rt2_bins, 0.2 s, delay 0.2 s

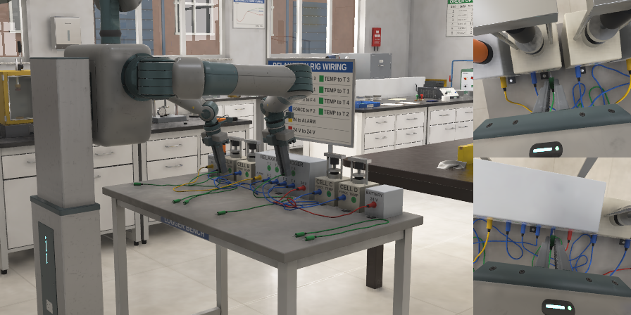R 708 -70 98, 26 -1 -97, 0 -100 1, 11. L 708 322 50, 26 0 -97, 0 -100 0, 11. Base. Camera -839 -1772 542, 60 78 -17, 79 -61 -1

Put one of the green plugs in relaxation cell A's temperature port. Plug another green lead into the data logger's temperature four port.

0 135 128 128 128 128 128 254 135 128 128 128 128 128 255 128 128 128
